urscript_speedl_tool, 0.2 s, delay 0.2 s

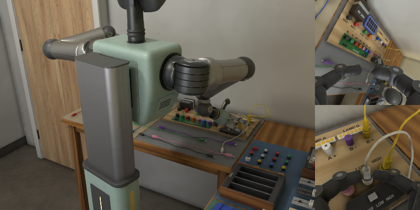R 372 798 1568, 70 55 45, 55 -2 -84, 14, tips 0 -17 129, 23 97 134, 0 15 130, -23 98 133. L -40 561 1740, 71 70 11, 70 -71 0, 15, tips 0 18 129, 23 -102 129, 0 -16 130, -23 -102 129. Base. Camera 849, -1 40 92, 100 3 0

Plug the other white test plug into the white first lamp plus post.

speedl(in_tool([-0.026, 0.010, -0.151, 0.01, -0.66, 0.00]), a=5) # right
rq_move(220) # right
set_thumb([0.000, 0.005, -0.001]) # right
set_index([0.000, 0.008, -0.006]) # right
set_middle([0.000, -0.005, -0.001]) # right
set_ring([0.000, 0.000, 0.000]) # right
speedl(in_tool([-0.001, -0.001, -0.001, 0.00, 0.00, 0.00]), a=5) # left
rq_move(225) # left
set_thumb([0.000, 0.000, 0.000]) # left
set_index([0.000, 0.000, 0.000]) # left
set_middle([0.000, 0.000, 0.000]) # left
set_ring([0.000, 0.000, 0.000]) # left
set_base([0.000, 0.000, 0.00])
